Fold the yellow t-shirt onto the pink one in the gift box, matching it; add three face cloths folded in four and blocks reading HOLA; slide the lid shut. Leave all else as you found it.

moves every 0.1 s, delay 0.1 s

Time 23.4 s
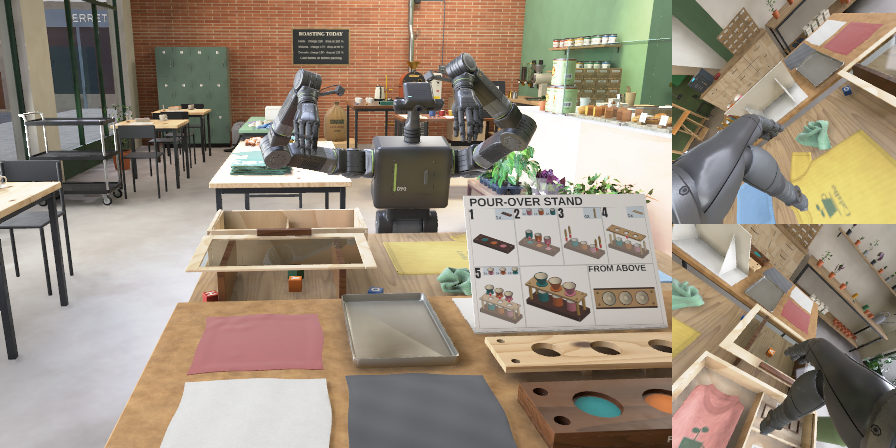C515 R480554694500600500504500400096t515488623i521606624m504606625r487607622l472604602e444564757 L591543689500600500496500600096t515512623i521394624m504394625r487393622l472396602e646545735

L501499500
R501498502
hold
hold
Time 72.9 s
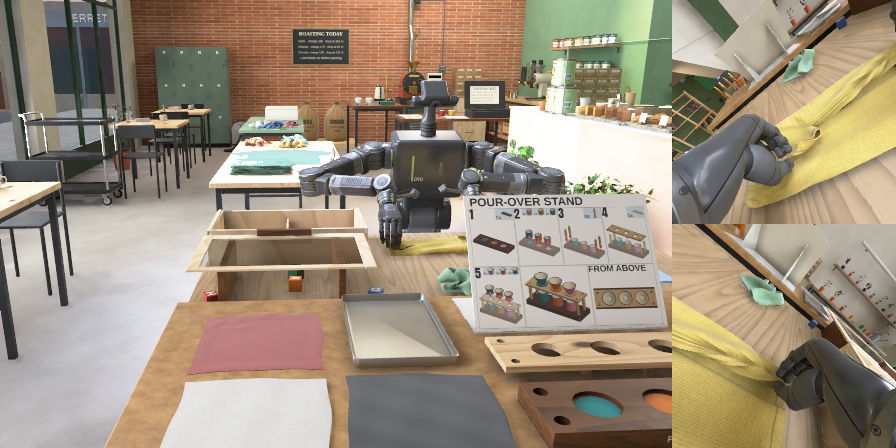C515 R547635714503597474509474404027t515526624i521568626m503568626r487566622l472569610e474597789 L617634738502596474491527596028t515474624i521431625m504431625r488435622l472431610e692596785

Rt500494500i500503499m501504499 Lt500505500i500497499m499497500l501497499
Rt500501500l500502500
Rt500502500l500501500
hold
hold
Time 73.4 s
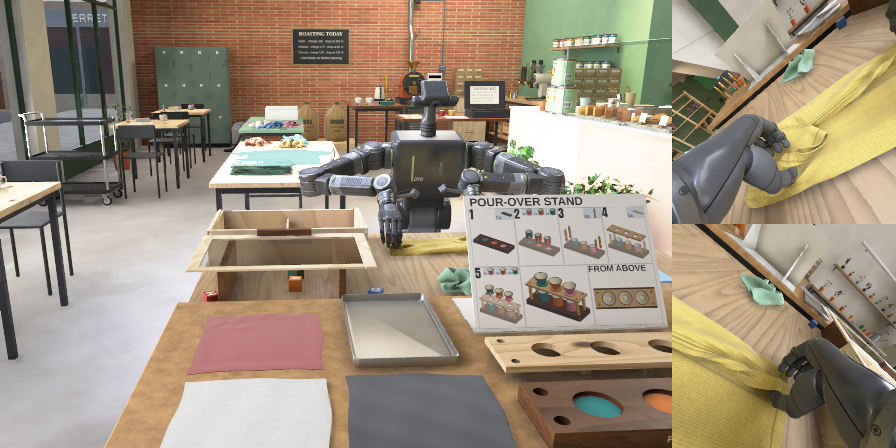C515 R547635714503597474509474404030t515524624i521570625m504570625r487570622l472572609e474597789 L617634738502596474491527596031t515476624i521430625m504430625r487430621l473428609e692596785

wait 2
R501491502502500500500t500499500i500501500m500501500r500501500l500501500 L500491502502500500500t500501500i500499500m500499500r500499500l500499500
R501482503504500501500 L499482504504500500500
R501471504505500501500 L499472504506501500500
R501467506507500501500 L500468503508501501500
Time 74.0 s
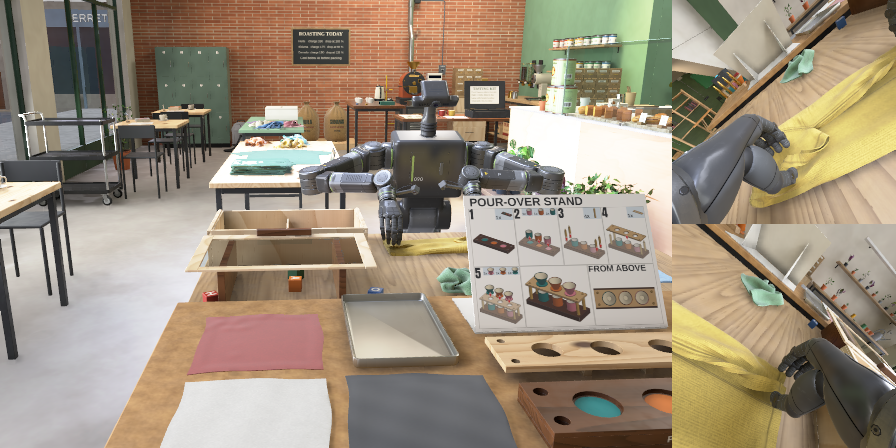C515 R547629715502598479509479403032t515523624i521571625m504570625r487571622l472572609e474594788 L616629739502598478492522597032t515477624i521430625m504429625r487430622l473428609e692592784

R502464508508500501500 L502465499509502501500e501477498
R503464510508501501500 L505465495509503501500e503476500
R505465513507501501500 L508465489508507500500
R507468515507501500500 L511468485507510500500
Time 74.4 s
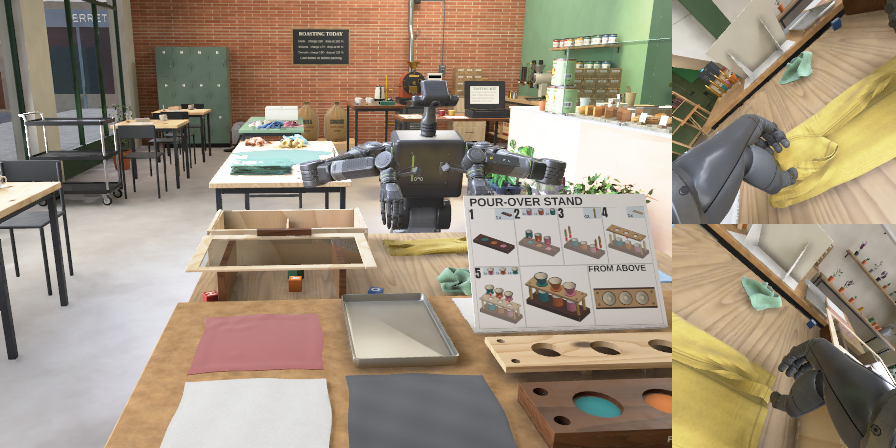C515 R547616719501599489508489401032t515523624i521571625m504571625r487571622l472572609e476587785 L618616738501599490496510599033t515477624i521430625m504429625r487429622l473428609e693584784

R509469517507501500500 L515470479506513500500
R510471518506502500500 L518472474505516500500
R511475518505502501500 L520476471504517500500
R511481517504502501500 L519481472503516499500
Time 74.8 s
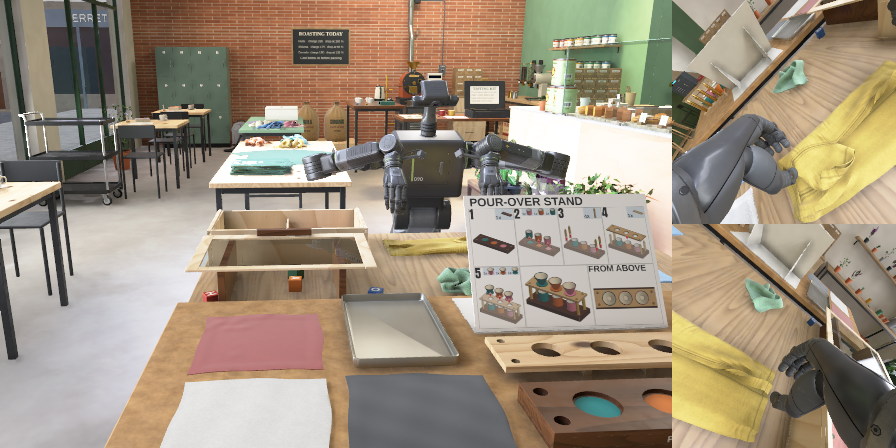C515 R552604726500600498505498400032t515523624i521571625m504571625r487571622l472572609e479581782 L625604727499600498519502598033t515477624i521430625m504429625r487429622l473428609e697579787

R509486514 L515487477502513499500
R506490511502501500500 L510491483501510499500
L505494491
R501497503 L502497497500502500500
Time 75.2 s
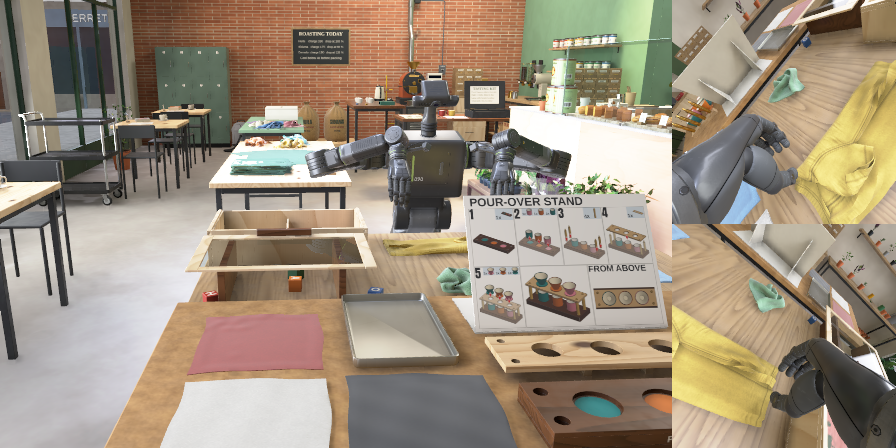C515 R554601730500600500504500400032t515523624i521571625m504571625r487571622l472572609e482578780 L629601721500600500530500595033t515477624i521430625m504429625r487429622l473428609e697578787

hold
hold
hold
B503501495
B512503481
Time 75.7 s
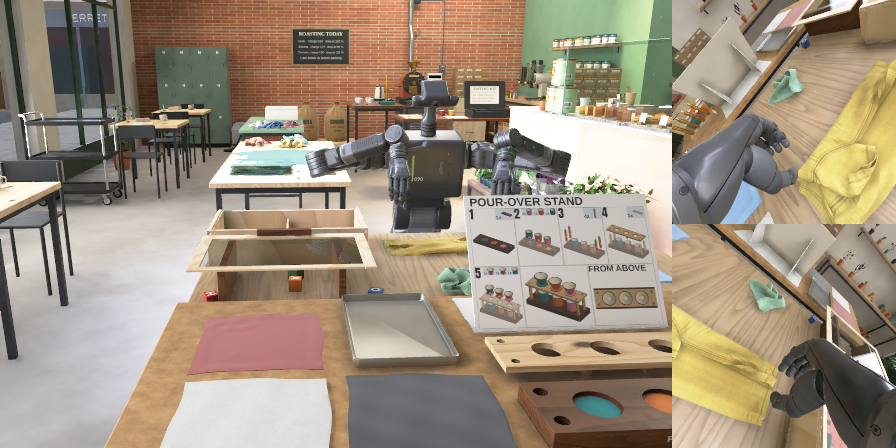C515 R553601730500600500504500400032t515523624i521571625m504571625r487571622l472572609e482578780 L628601720500600500531500595033t515477624i521430625m504429625r487429622l473428609e697579787

B522506463
B529508453
B527508456
B518505471
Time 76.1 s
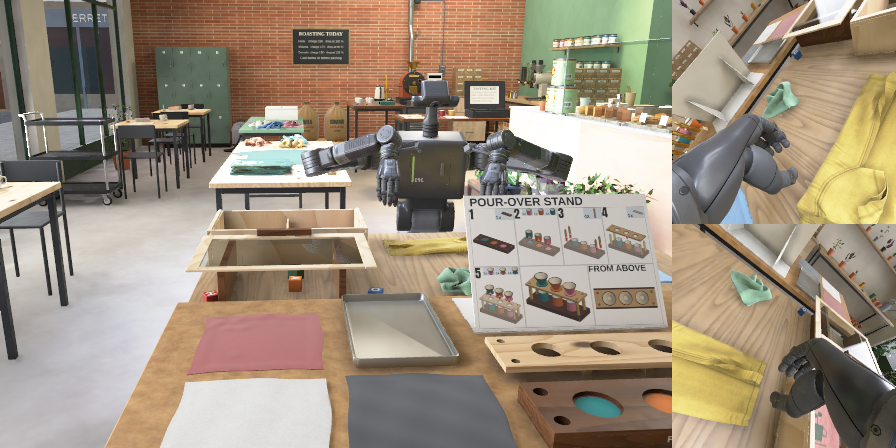C515 R540602723500600501491501400032t515523624i521571625m504571625r487571622l472572609e476578783 L614602704500600501542499591033t515477624i521430625m504429625r487429622l473428609e690579764

hold
hold
hold
hold
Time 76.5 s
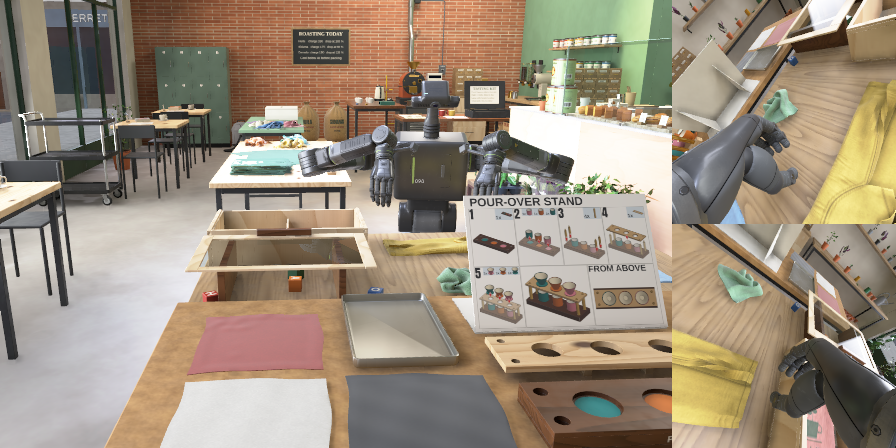C515 R539600725500600499490499400032t515523624i521571625m504571625r487571622l472572609e475578784 L612600705500600500543500590033t515477624i521430625m504429625r487429622l473428609e689578761

hold
hold
R500499501
hold
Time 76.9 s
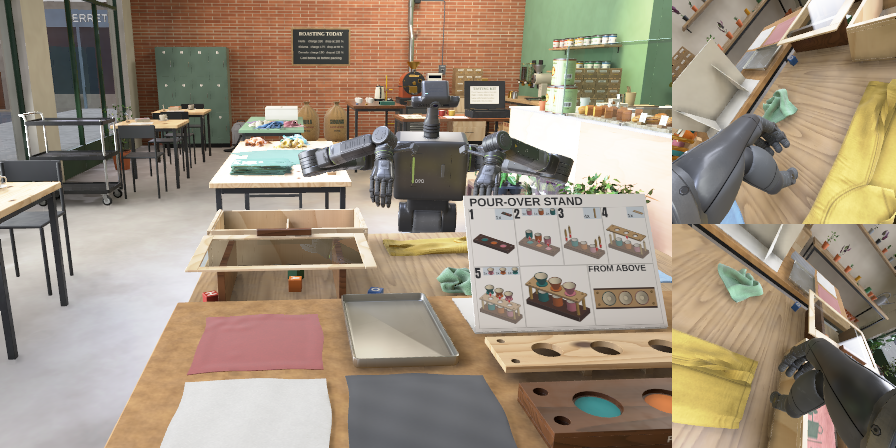C515 R539601724500600500490500400032t515523624i521571625m504571625r487571622l472572609e475578783 L612601704500600500543499590033t515477624i521430625m504429625r487429622l473428609e689579761

hold
hold
hold
R501499502500501500500t500502500r500499500l500499500 L498499500500503500500t500499500i500499500r500501500l500501500
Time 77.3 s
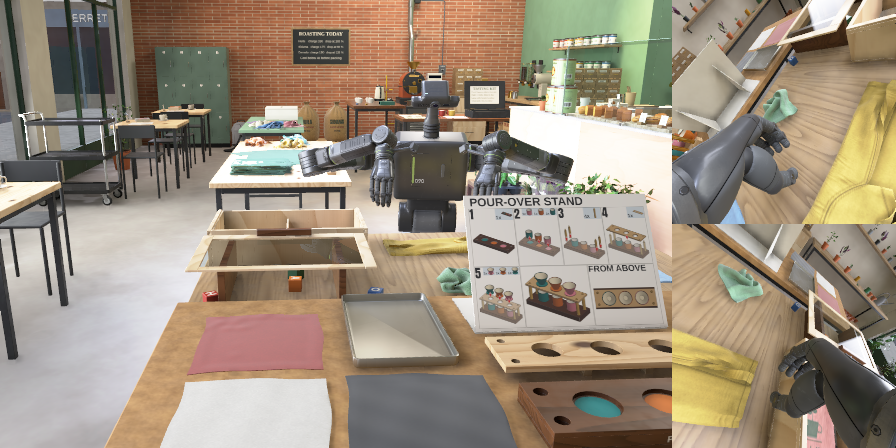C515 R539601724500600500490500400032t515523624i521571625m504571625r487571622l472572609e475578784 L612601704500600500543500590033t515477624i521429625m504429625r487429622l473428609e689579761

R502499505500502500500t500507499i500497500m500498500 L495499500500507500500t501493499i500502500m500501500
R503499508500503500500t500503500i500499500m500499500 L491499499500511500500t500499500i500501500
R504500509500504500500t500499500i500499500 L489500498500514500500t500495499i500502500
R504501509500505500500 L485500498500516500500t501489497i500505499m500503499
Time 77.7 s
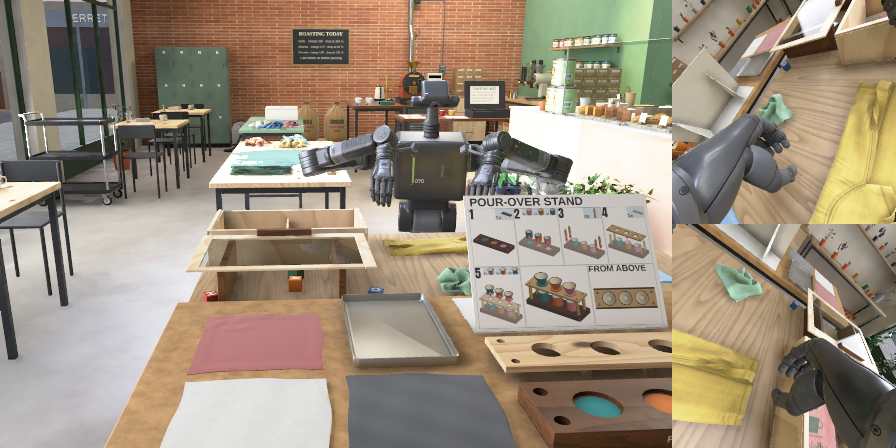C515 R540601727500600500486500401028t515526624i521569625m504569625r487570622l472572609e475578783 L609601703500600500557499582027t515473624i521431625m504430625r487430621l472428609e687579760

R504502509500505500500 L483500498500517500500t500502500i500500501m500501500
R504502509500505500500 L480501498500517500500
R504502510500505500500 L479501498499517501500t499508502
R504503509500506500500 L477502499499517501500
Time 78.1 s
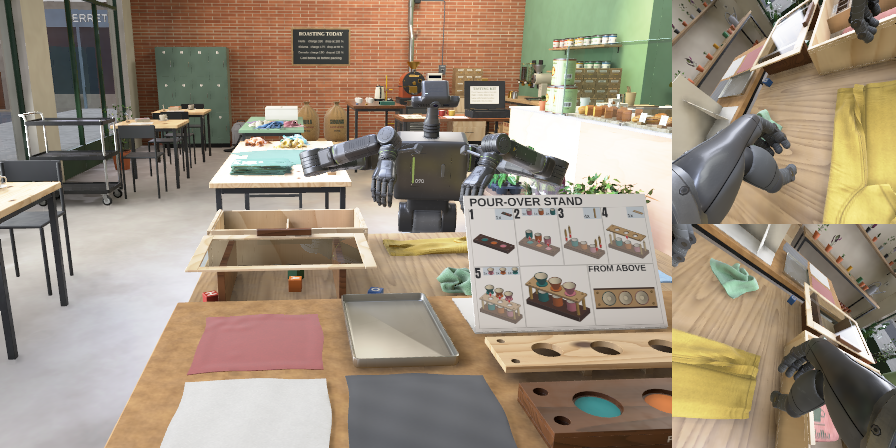C515 R542603730500600500479500402030t515524624i521569625m504569625r487570622l472572609e476578782 L601602702500600500574500567029t515475624i521431626m504431625r487430621l472428609e682581757

R503504508500506500500e502495498 L476502500500518500500
R503505507500506500500e501493499 L475503500500518500500
R502505507500506500500e500492500 L474503499500517500500
R502505507500506500500e502494499 L473503499500517501500
